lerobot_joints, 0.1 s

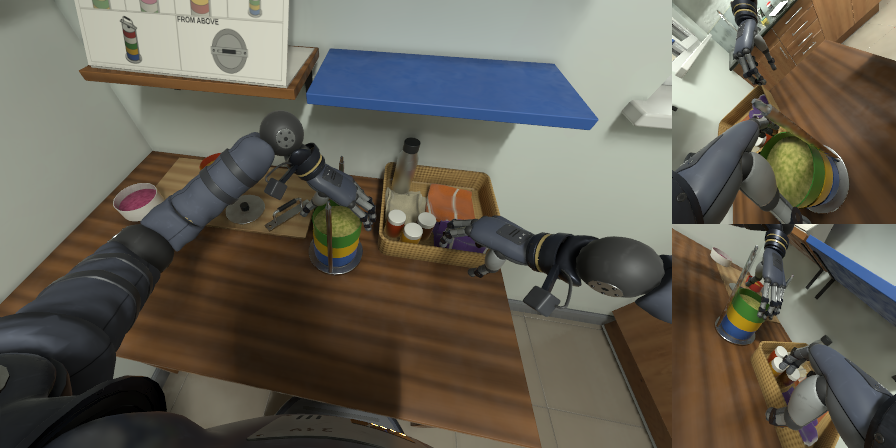R joints 60 81 -76 135 57 -33 24, 427 -196 148, 18 17 -97, 72 65 24, 59, tips 15 10 125, 24 84 126, 7 84 126, -10 40 66, -21 39 60. L joints 51 28 -46 101 79 -88 -38, 486 61 141, 3 5 -100, 6 100 5, 96, tips 15 26 115, 21 -119 116, 4 -121 117, -13 -121 113, -28 -116 94. Torso joints 692. Base. Head 8 52. Camera 125 10 596, 61 9 -79, 14 -99 0
{"right_j1.pos": 59.7, "right_j2.pos": 80.5, "right_j3.pos": -76.2, "right_j4.pos": 135.2, "right_j5.pos": 56.9, "right_j6.pos": -33.2, "right_j7.pos": 23.8, "right_grip.pos": 62, "right_thumb_x.pos": 14.7, "right_thumb_y.pos": 9.7, "right_thumb_z.pos": 124.9, "right_index_x.pos": 23.9, "right_index_y.pos": 83.7, "right_index_z.pos": 125.8, "right_middle_x.pos": 6.7, "right_middle_y.pos": 83.9, "right_middle_z.pos": 125.6, "right_ring_x.pos": -9.7, "right_ring_y.pos": 40.4, "right_ring_z.pos": 66.4, "right_little_x.pos": -20.9, "right_little_y.pos": 39.1, "right_little_z.pos": 59.6, "left_j1.pos": 51.5, "left_j2.pos": 28.3, "left_j3.pos": -46.0, "left_j4.pos": 101.0, "left_j5.pos": 78.8, "left_j6.pos": -87.6, "left_j7.pos": -37.6, "left_grip.pos": 100, "left_thumb_x.pos": 14.6, "left_thumb_y.pos": 26.1, "left_thumb_z.pos": 115.3, "left_index_x.pos": 21.4, "left_index_y.pos": -119.1, "left_index_z.pos": 115.9, "left_middle_x.pos": 3.8, "left_middle_y.pos": -120.5, "left_middle_z.pos": 116.7, "left_ring_x.pos": -12.9, "left_ring_y.pos": -120.7, "left_ring_z.pos": 112.9, "left_little_x.pos": -27.8, "left_little_y.pos": -115.6, "left_little_z.pos": 93.7, "t1.pos": 691.6, "forward.pos": 0.0, "left.pos": 0.0, "turn_left.pos": 0.0, "pan.pos": 8.0, "tilt.pos": 52.0}

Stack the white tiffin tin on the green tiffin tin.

{"right_j1.pos": 59.8, "right_j2.pos": 80.4, "right_j3.pos": -76.2, "right_j4.pos": 135.2, "right_j5.pos": 56.8, "right_j6.pos": -33.3, "right_j7.pos": 23.9, "right_grip.pos": 62, "right_thumb_x.pos": 14.8, "right_thumb_y.pos": 9.7, "right_thumb_z.pos": 124.9, "right_index_x.pos": 23.9, "right_index_y.pos": 83.8, "right_index_z.pos": 125.7, "right_middle_x.pos": 6.6, "right_middle_y.pos": 83.8, "right_middle_z.pos": 125.6, "right_ring_x.pos": -9.8, "right_ring_y.pos": 40.2, "right_ring_z.pos": 66.6, "right_little_x.pos": -21.3, "right_little_y.pos": 39.6, "right_little_z.pos": 58.7, "left_j1.pos": 52.8, "left_j2.pos": 29.3, "left_j3.pos": -43.7, "left_j4.pos": 100.1, "left_j5.pos": 82.8, "left_j6.pos": -89.5, "left_j7.pos": -38.3, "left_grip.pos": 100, "left_thumb_x.pos": 14.7, "left_thumb_y.pos": 26.4, "left_thumb_z.pos": 115.2, "left_index_x.pos": 21.3, "left_index_y.pos": -118.6, "left_index_z.pos": 116.1, "left_middle_x.pos": 3.9, "left_middle_y.pos": -120.6, "left_middle_z.pos": 116.6, "left_ring_x.pos": -12.8, "left_ring_y.pos": -120.1, "left_ring_z.pos": 112.9, "left_little_x.pos": -28.1, "left_little_y.pos": -116.7, "left_little_z.pos": 93.1, "t1.pos": 691.5, "forward.pos": 0.0, "left.pos": 0.0, "turn_left.pos": 0.0, "pan.pos": 8.2, "tilt.pos": 52.0}
